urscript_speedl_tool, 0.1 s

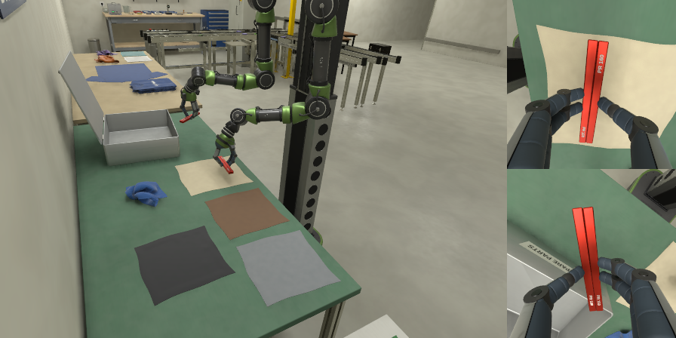R -323 644 1635, 0 100 0, 89 -1 -45, 18, tips 0 -19 145, 12 16 146, -12 17 146. L -103 744 1299, 0 100 0, -90 0 -44, 18, tips 0 17 145, 12 -18 146, -12 -19 146. Base. Camera 817, 2 51 86, 100 -4 0

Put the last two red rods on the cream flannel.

speedl(in_tool([-0.004, 0.010, 0.006, -0.01, 0.00, -0.04]), a=5) # right
rq_move(249) # right
set_thumb([0.000, 0.000, 0.000]) # right
set_index([0.000, 0.000, 0.000]) # right
set_middle([0.000, 0.000, 0.000]) # right
speedl(in_tool([-0.013, 0.004, 0.009, 0.00, 0.00, 0.00]), a=5) # left
rq_move(248) # left
set_thumb([0.000, 0.000, 0.000]) # left
set_index([0.000, 0.000, 0.000]) # left
set_middle([0.000, 0.000, 0.000]) # left
set_base([0.000, 0.000, 0.00])
